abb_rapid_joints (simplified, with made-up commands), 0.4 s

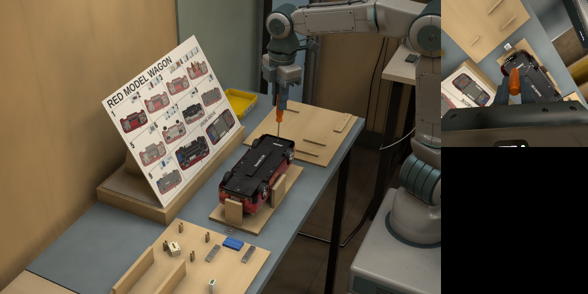R joints -64 4 -67 104 4 74 119, 458 2 216, 1 0 -100, -84 54 0, 17. Torso joints 368. Camera -48 1219 983, 40 -72 -57, -88 -48 -2
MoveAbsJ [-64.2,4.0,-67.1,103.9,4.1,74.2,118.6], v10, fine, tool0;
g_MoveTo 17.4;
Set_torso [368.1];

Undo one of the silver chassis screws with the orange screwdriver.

MoveAbsJ [-67.9,5.8,-72.1,104.6,5.7,73.3,146.3], v50, fine, tool0;
g_MoveTo 0.4;
